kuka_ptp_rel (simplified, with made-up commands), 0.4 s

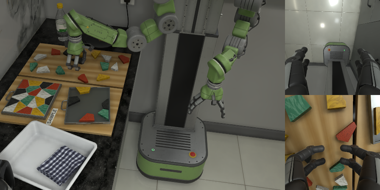R joints 72 -17 61 75 105 165 40, 200 -559 53, 1 0 -100, 99 -12 1, 36, tips 18 -26 131, 18 26 131, -18 26 131, -18 -26 131. L joints -22 -39 77 73 124 143 -124, 381 77 26, 0 0 -100, 0 -100 0, 126, tips 18 74 147, 18 -74 147, -18 -74 147, -18 74 147. Torso joints 701. Base. Camera 1406 -172 978, -75 -3 -66, -10 99 7

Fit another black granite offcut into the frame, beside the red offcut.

R: PTP_REL {A1 10.75, A2 0.11, A3 -1.79, A4 1.56, A5 0.74, A6 -0.52, A7 7.94}
R: GRIP(35.8)
